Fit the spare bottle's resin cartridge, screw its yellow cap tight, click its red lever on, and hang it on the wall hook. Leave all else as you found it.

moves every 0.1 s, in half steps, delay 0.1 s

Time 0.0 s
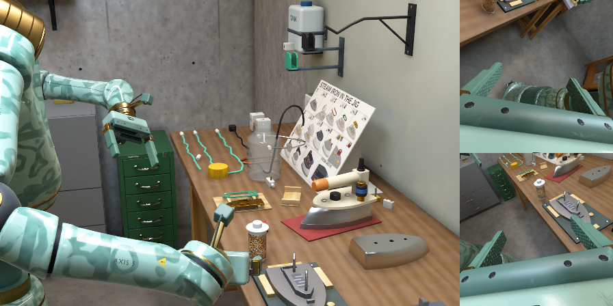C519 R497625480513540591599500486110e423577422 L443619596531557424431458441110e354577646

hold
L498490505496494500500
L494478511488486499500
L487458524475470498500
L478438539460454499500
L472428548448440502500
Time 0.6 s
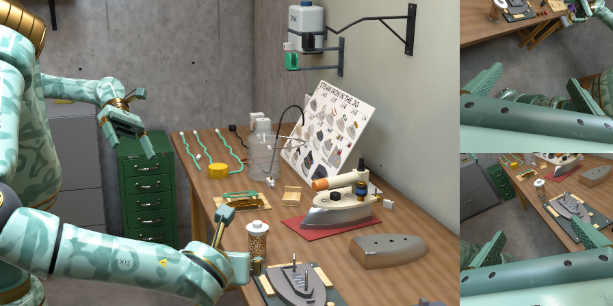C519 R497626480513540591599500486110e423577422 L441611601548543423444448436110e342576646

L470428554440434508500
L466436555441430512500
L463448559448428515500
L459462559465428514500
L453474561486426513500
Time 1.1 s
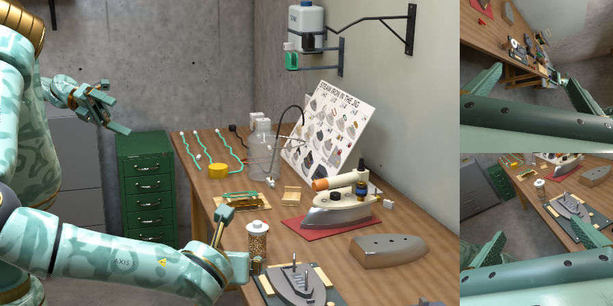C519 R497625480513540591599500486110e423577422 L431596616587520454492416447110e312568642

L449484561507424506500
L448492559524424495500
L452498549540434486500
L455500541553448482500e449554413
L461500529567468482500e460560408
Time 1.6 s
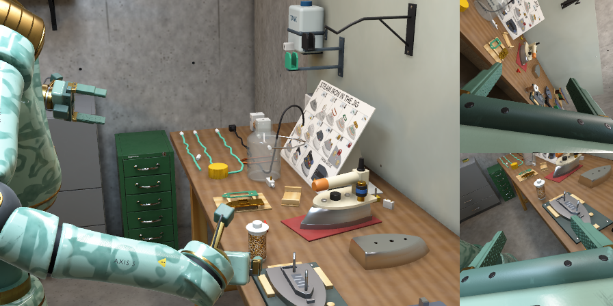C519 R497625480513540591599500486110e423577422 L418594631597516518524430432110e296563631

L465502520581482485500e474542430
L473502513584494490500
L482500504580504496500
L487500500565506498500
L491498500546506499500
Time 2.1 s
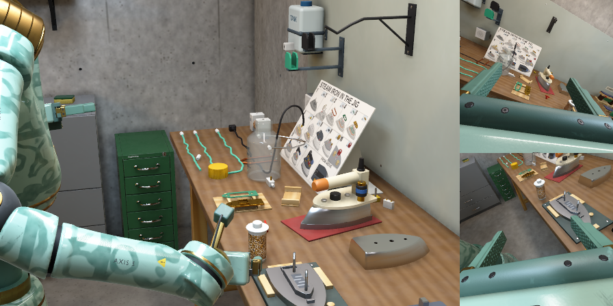C519 R497625481513540591599500486110e423577422 L411594633596490525524490404110e293567625

L495498498524504500500
hold
L500500500
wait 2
L500500500 B501501499
B504505498
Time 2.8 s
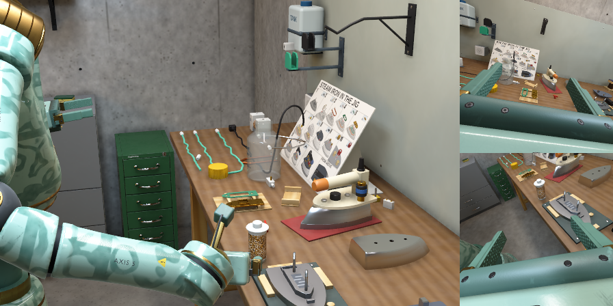C519 R497625480513540591599500486110e423577422 L410594633597488522523500403110e293566626

B507510497
R500498504 B511514495
B515519492
B519523490
B522527489
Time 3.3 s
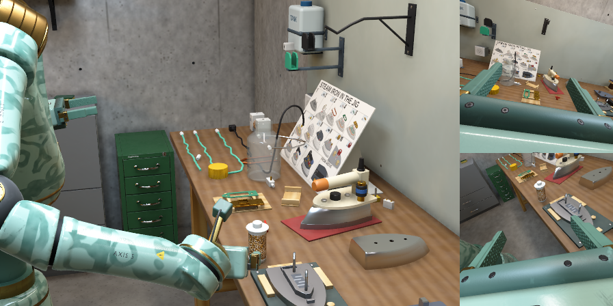C519 R497625487515540591599500484110e421577432 L413594642597488521521500402110e297566639

B525531488
B528536486
B531539485
B534541484
B536544483
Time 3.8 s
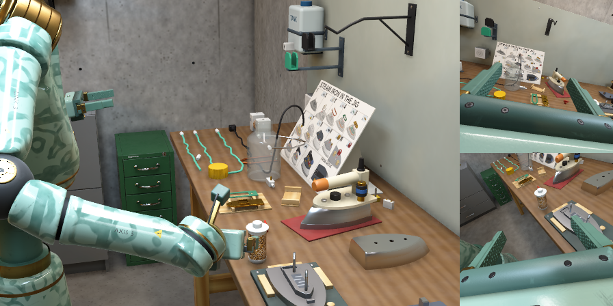C519 R497625505519540590598500479110e419577455 L421594664598488516516500401110e306566668

B537546481
B539548480
B540550480
B541551481
B541550480
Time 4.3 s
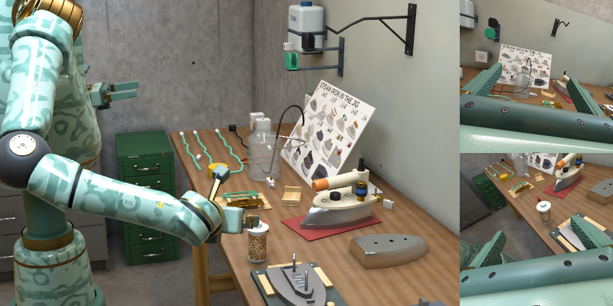C519 R499625529526540588596500472110e418577486 L435594693599488508508500400110e320566707

B541550480
B540550480
B540550480
B539548481
B538546482
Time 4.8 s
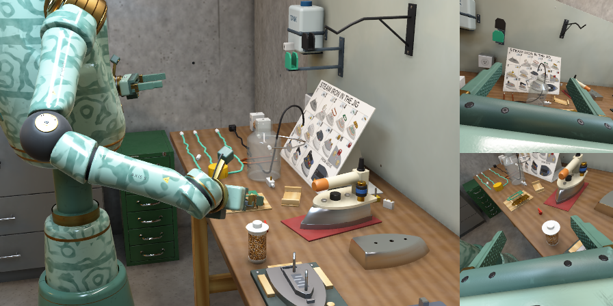C519 R504625558533540586593500464110e419577517 L453594726599488500500500400110e338566745

B536544482
B534542483
B531539485
B528535486
B525532487
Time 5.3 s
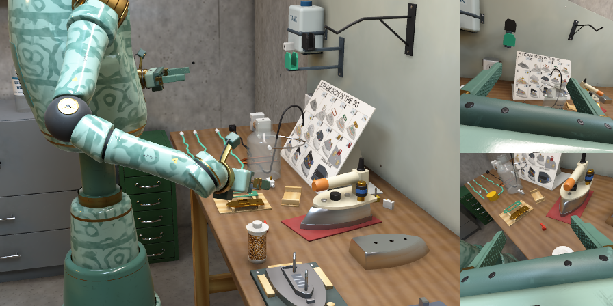C519 R508625576538540584591500459110e421577543 L468594747599488495495500400110e355566775

B523528489
B519524491
B515519492
B512515494
B508510496
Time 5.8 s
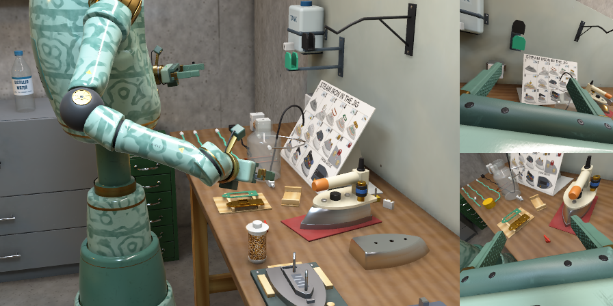C519 R512625589541540582590500455110e423577557 L478594761599488491491500400110e365566792

B504505498
hold
hold
hold
hold
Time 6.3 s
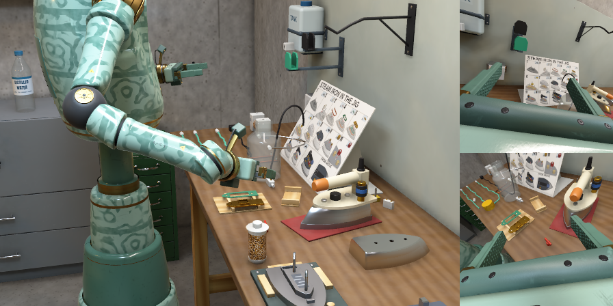C519 R512625590541540582589500455110e423577558 L479594762599488490490500400110e366566793

hold
R501500497503512497500 L507510490501502502500
R503500492508526494500 L513524476502504504500
R505500487519546489500 L523544459502508508500
R508500483527564483500 L533562443504512514500
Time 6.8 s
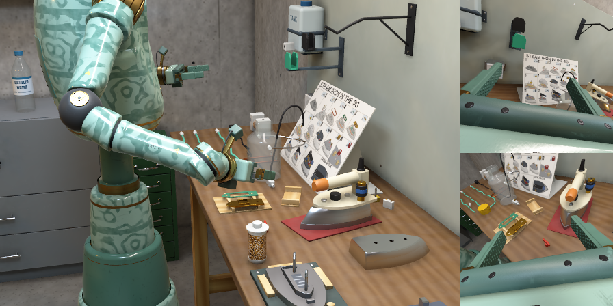C519 R513625589553535577582499443110e416582565 L481598759599490488488500401110e369571791

R509500481535576481500 L541576432505516515500
R510496478543582482494 L546586424504518518500
R508496474548584484500 L551590419504518518500
R503498474549578486500 L546584424506516517500
R501500484531548490500e493522594 L528552452503512512500
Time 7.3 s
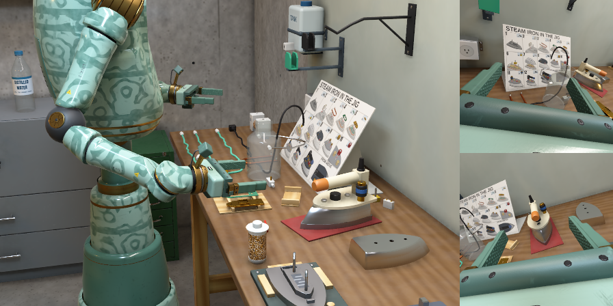C519 R515625582596503527526521406104e402598603 L493619739596504474474501403110e382588782

R501500497511518495500e492498510 L508518483
R500500500502504499500e489488472
R498502496503504501494e490490478 L501506493502502504500
R499504487518530501500e493504541 L520536467503506507500
R497506479531554501500e497514594 L536564444503512512500
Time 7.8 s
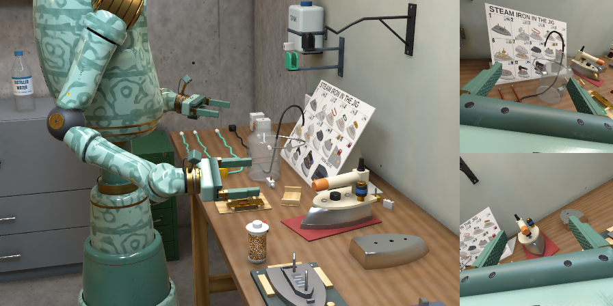C519 R515626580600498504504535406098e400597606 L497627732594510469468502405110e387591779

R498504486525542502500e496508563 L527550459502510510500
Re493496503
Re491492471 L498502496
Re491490467
Re491490467
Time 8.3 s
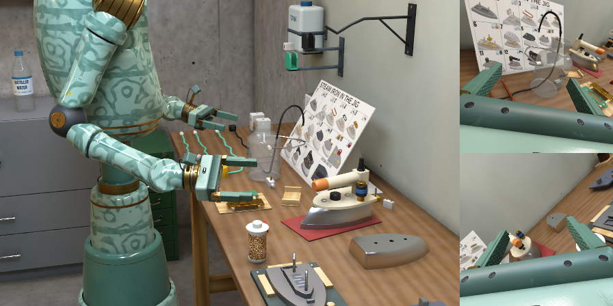C519 R514626578599500485487545411098e398597609 L501633726592514465464502407110e392594777

Re494490468
R500500500501502502489e495492474 L503504497
R494510487503518516500e493502523 L516532468501506506500
R491520476505536535489 L535566438504514514500
R486528474497532556500 L542578430505514515500
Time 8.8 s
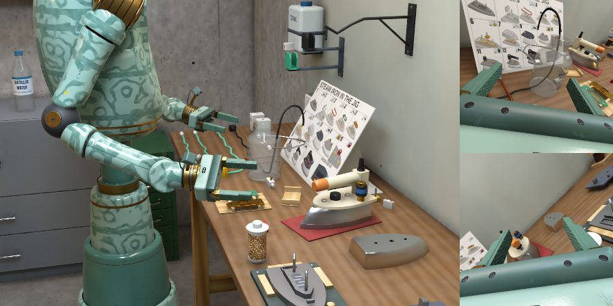C519 R513629575595512473470544415076e396597612 L505640719590519460460501409110e399597774

R482534475487516572495 L540572435504512514500
R479534474482500575500e507500468 L527552450502508510500
R478532473484492571500e515500442 L515532466
R482524480488492556500e519502447 L506516484501502502500
R488516488491494537500e517504466 L503506497
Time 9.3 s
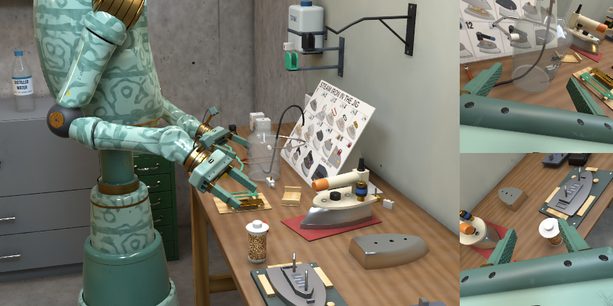C519 R509636569574558465452509413071e399597606 L512652708586525456454500411110e413600766

R493508494493496519500
hold
R497500499501500502500
hold
hold
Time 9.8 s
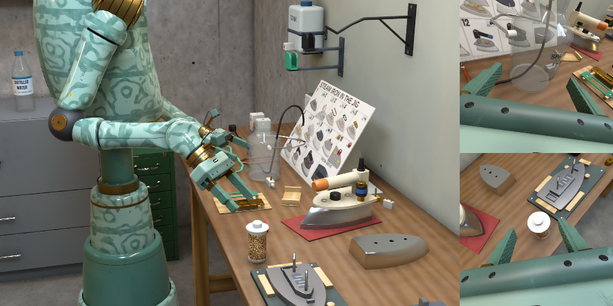C519 R508638568567566465454500411071e401597604 L512653708586526455454500411110e413600766

R505506497500500500496 L501500502
R510512493500500500489
R519520489
R528526485500502500493
R529530482
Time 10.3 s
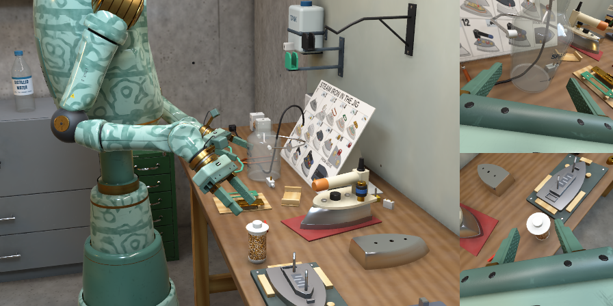C519 R511641566567566465454500411052e405599602 L512653708586526455454500411110e413600767

R527530483500500500497
R523522487
R513514494
R505506497
hold
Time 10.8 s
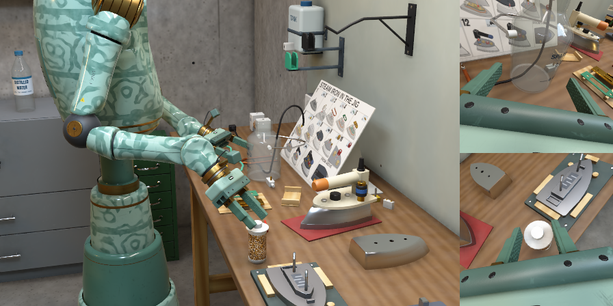C519 R517648563567566465453500412050e411601600 L512653708586526455454500411110e413600767

hold
R500498500500500500460
R500500500500500500460
R500500500500500500460
R500500500500500500479
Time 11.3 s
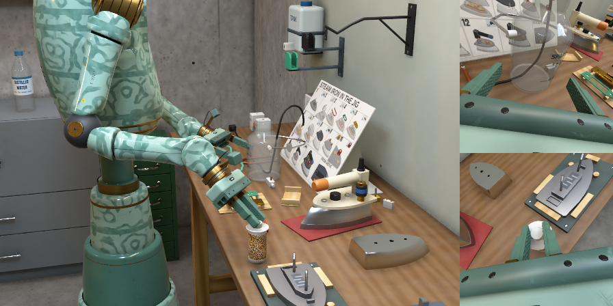C519 R517647563567566465453500412020e411601600 L512653708586526455454500411110e413600767

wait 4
R500488500
R500474504500498500500e496500502
R502458519500494500500
R505446540500486500500
R511444567500476500500
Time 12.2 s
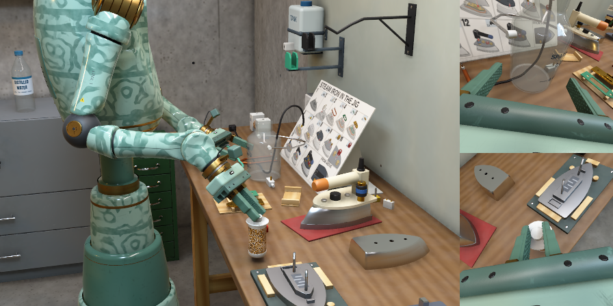C519 R517641566567566467456500410020e409600599 L512653708586526455454500411110e413600767

R517444594500466500500e488488479
R518448611502458499500e494490478
R517452618502456499500
R518452624502456499500
R517452622502456499500
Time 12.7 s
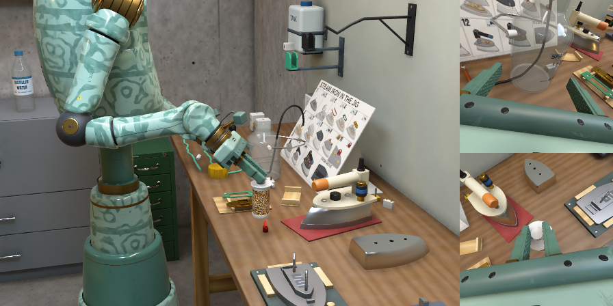C519 R521627593575566491489500401020e409598593 L512653708586526455454500411110e413600767

R517450622500454500500e545492446
R515450623500454500500e557496452
R515450623502454499500e568502471
R515452623502454499500e577508486
R513452624502454499500e589510496
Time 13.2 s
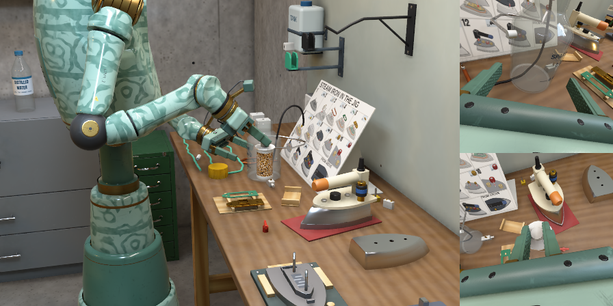C519 R525614626572566522530500404020e425598585 L512653708586526455454500411110e413600766

R512450622502456499500e596510506
R512448622500456500500e603506518
R512450622500456500500e606502530
R510454612502462499500e598500540
R510458597502470499500e584500547
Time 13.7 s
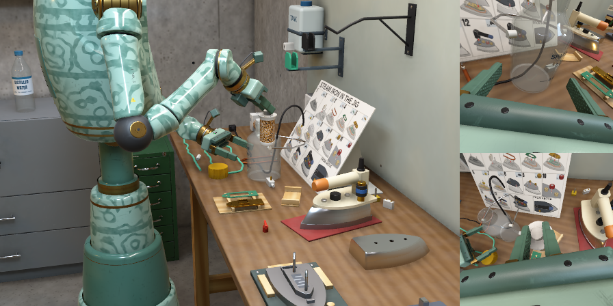C519 R528602658558566548564500423020e451600591 L512653708586526455454500411110e413600766

R508468574502480499500e560498543
R504480547500490500500
R501488522
hold
hold
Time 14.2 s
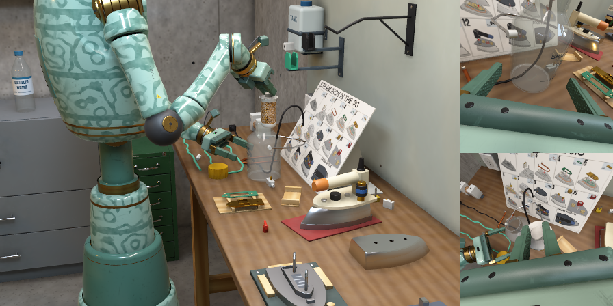C519 R529596672551566555573500432020e460599598 L512653708586526455454500411110e413600767

hold
R499500516
R499500536
R497500561e509510553
R495500579e509510571
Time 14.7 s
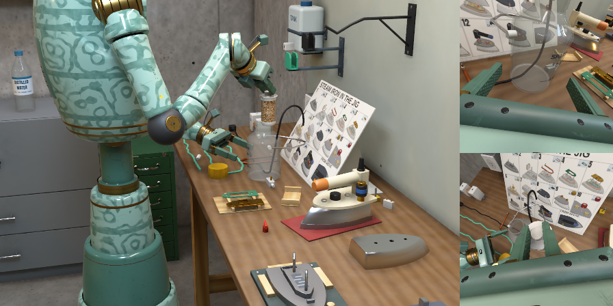C519 R529596680551566555573500432020e462600605 L512653708586526455454500411110e413600767

R495500588502500499500e509506577
R495500588e509502573
R493504576e507500558
R495508555e503500540
R496516530
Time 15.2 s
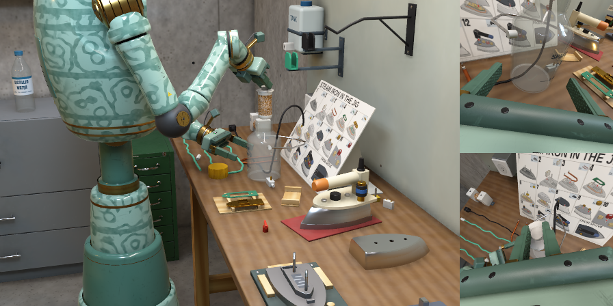C519 R528598702551566555573500432020e464601622 L512653708586526455454500411110e413600767

R499524512
R498536501
R499546498
R497562499e480506481
R497572499e476508482
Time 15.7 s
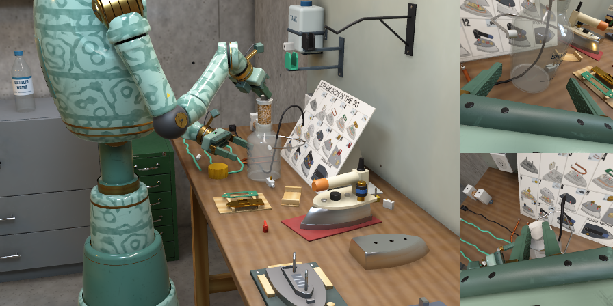C519 R528609702551566555573500432020e461602619 L512653708586526455454500411110e413600767

R499568498e481506482
R499556498e487504486
R498536501
R498520501
hold
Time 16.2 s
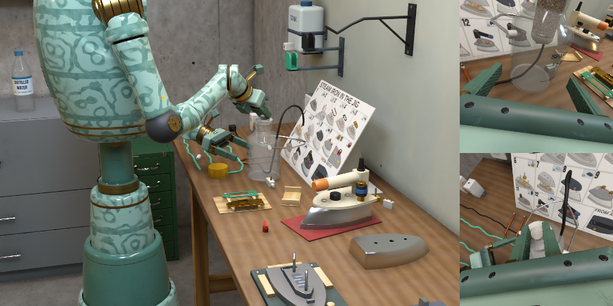C519 R528622702552565555573500432020e457603616 L512653708586526455454500411110e413600767

R499500498
hold
hold
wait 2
R500500500500500500529
hold
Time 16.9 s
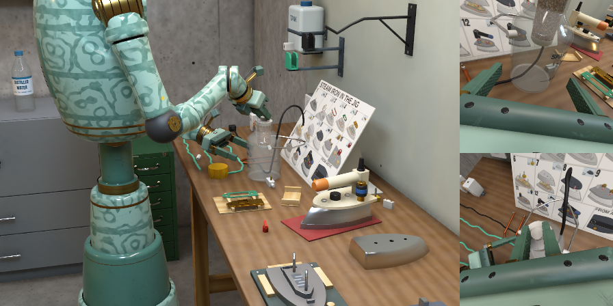C519 R528622702552565555573500432029e457603615 L512653708586526455454500411110e413600767

hold
hold
R497494497 L497498508
R492486493 L494492520
R483482483498500501504 L489484543
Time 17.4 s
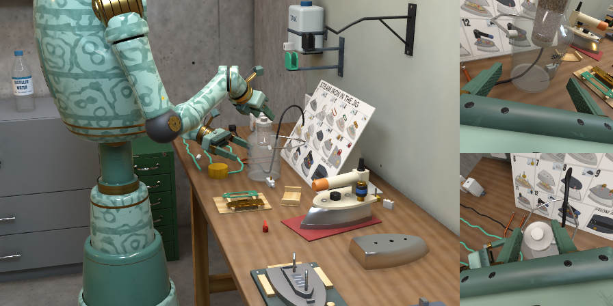C519 R527621702551565555573500432049e457603615 L512653709586526455454500411110e412600768

R470482470495500504500 L484478569
R454498462486500513512 L479470589
R435528460471500529500e479506512 L475464604
R422560470454500543517e481508553 L476464606
R414582487441500554500e484504598 L477466599
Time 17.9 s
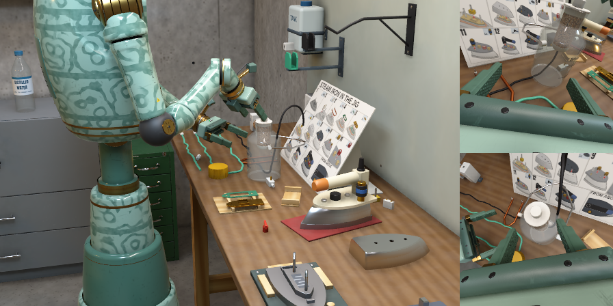C519 R516623693541580544573501432080e452605616 L506646731586526455454500411110e408587788

R414590509440498556510 L482472581
R418588532449498548500e507486600 L489482553
R428584544461498536500e536480563 L494490529
R446574549476500520500e544480537
R461560544489500510500e538482524
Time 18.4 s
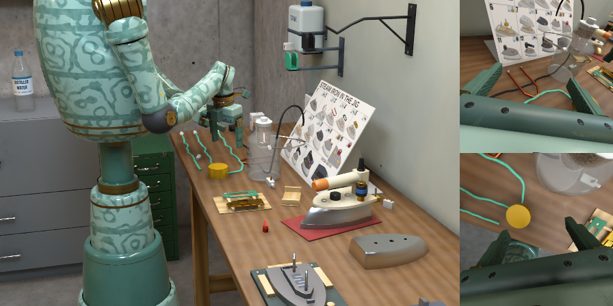C519 R495647699503600503574500432093e457601638 L502640747586526455454500411110e407578797

R474540534e526488512
R486522522503500501503
R493508510503500501500
hold
R500500500
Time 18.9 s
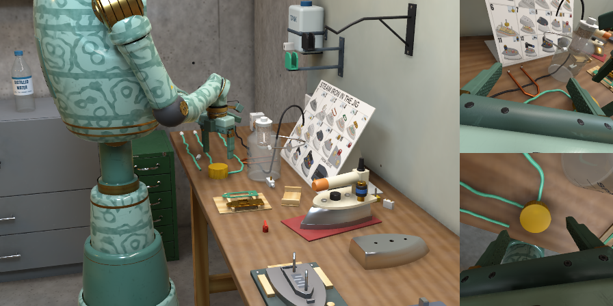C519 R490655706500600500573500432096e460600640 L503640747586526455454500411110e407578797

hold
hold
hold
R500508500500500500497
R500518500 L500498500501500502500
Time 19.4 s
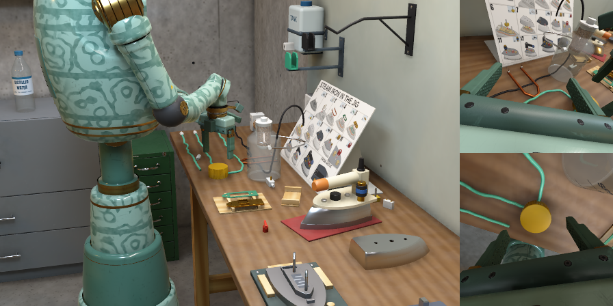C519 R490655706500600500574500432093e460600640 L503640747586526455454500411110e407578797

R500532500500500500496
R500544500500500500491
R500550500
R499548503
R498536501
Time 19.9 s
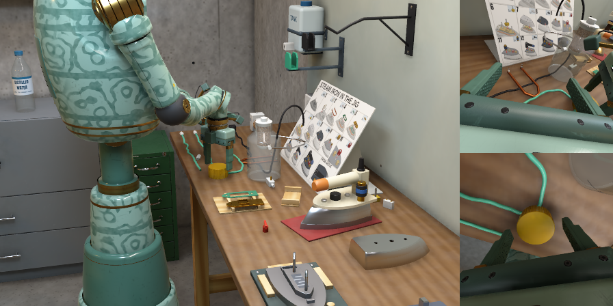C519 R490667706500600500573500432084e462599641 L503640747585527455454500411110e407578797

R500524500
R500510500
R500502500500500500497
R500500500500500500497
R500498500500500500460
R500498500500500500460
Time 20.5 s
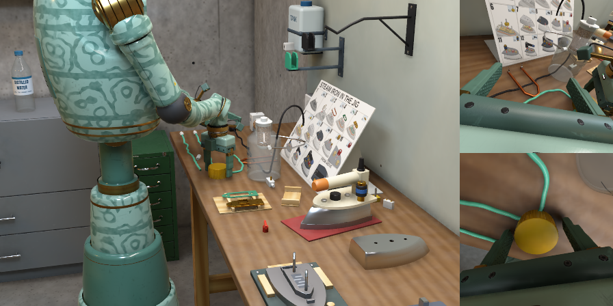C519 R490670706500600500573500432084e462598642 L503640747585527455454500411110e407578797

R499500498500500500460
R500500500500500500460
R500500500500500500490
R500500500500500500490
R499500498500500500490
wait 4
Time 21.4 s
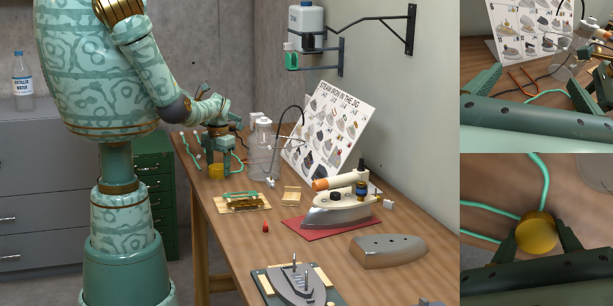C519 R490670706500600500573500432061e462598642 L503640747585527455454500411110e407578797

R500490500
R499476498 L499502498500502500500
R501458488500498500500 L503506488500506500500
R503442479500494500500 L507510472500510500500
R508426465500490500500 L518516448500514500500
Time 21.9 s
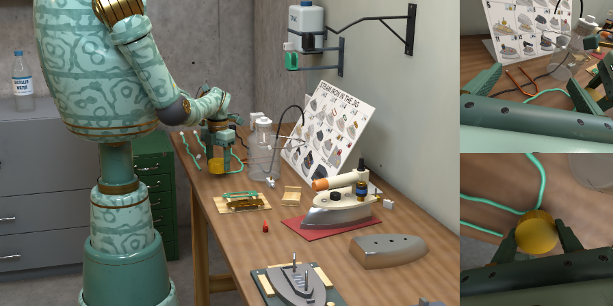C519 R490662704500600500575500434061e461600638 L503642745584527452450500413110e410579796

R514414454500486500500 L525524426500518500500
R521408451498484501500e495506474 L533530410500522500500
R529404453498482501500e498502490 L538534401500522500500
R537400461498482501500e511496504 L532534403500518500500
R542400472498482501500e546482499 L523532417501512502500
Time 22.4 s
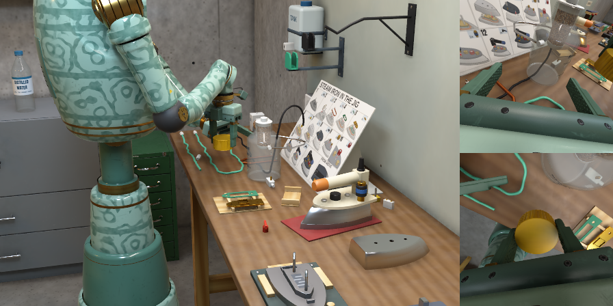C519 R497637692500600501584500446061e461601631 L512650721574526437435500424110e427586784

R550398484497480499500e600456482 L513524439501508502500
R558404491497478499500e634426466 L507514462
R568414499499476503500e629410473 L505506482500502500500
R574428508499476503500e602412492
R574452517501476502500e567432511
